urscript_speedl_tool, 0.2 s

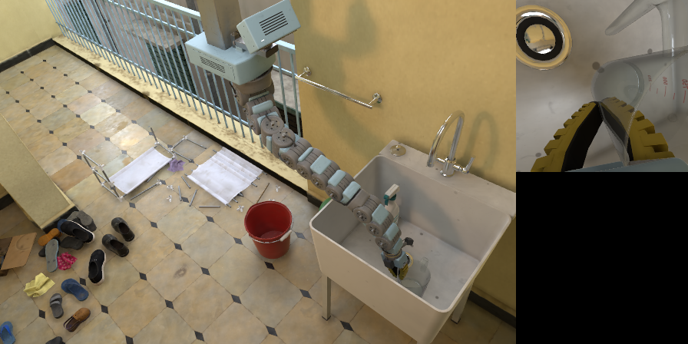R 341 1525 829, 23 95 -21, 68 -31 -66, 2. Base. Camera 2145, -11 71 69, 99 15 0

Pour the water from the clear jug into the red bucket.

speedl(in_tool([0.000, 0.015, -0.044, 0.00, 0.00, 0.00]), a=5)
rq_move(255)
set_base([0.000, 0.000, 0.00])
